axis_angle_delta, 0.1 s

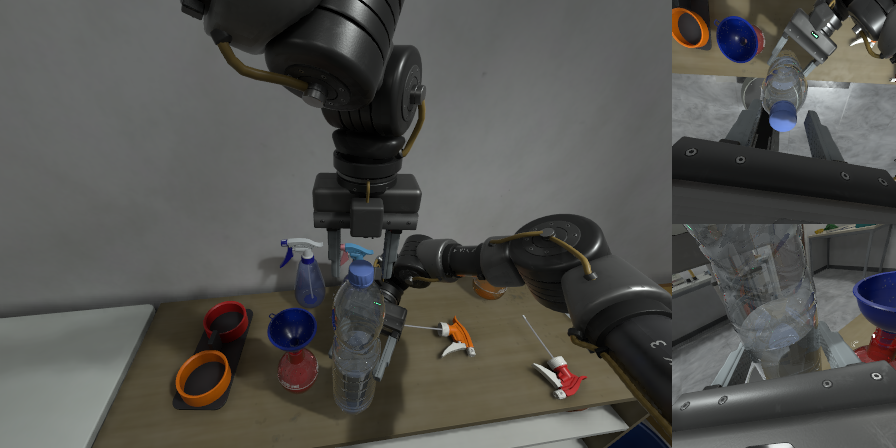R 415 1 151, -91 35 -20, 36 93 1, 75. L 411 3 376, -1 -1 -100, 5 -100 1, 54. Camera 130 9 630, 83 8 -56, 10 -100 0

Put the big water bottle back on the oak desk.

right position: 0.1 0.0 0.3; rotation: 0.47 0.84 -0.26 0.3; gripper: 7.0
left position: 0.0 -0.1 0.0; rotation: 0.32 0.16 -0.93 0.2
